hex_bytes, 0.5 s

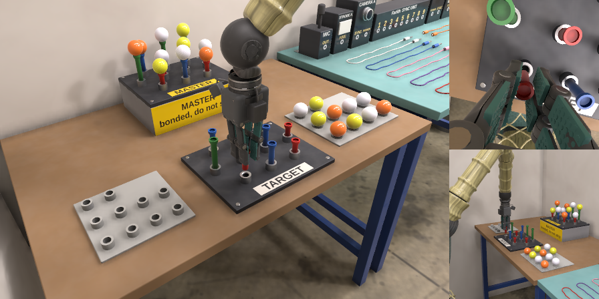R 27 425 618, 0 100 0, 83 0 56, 17. Camera 514, -2 56 83, 100 4 0

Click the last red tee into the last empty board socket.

805801977800800800FFF
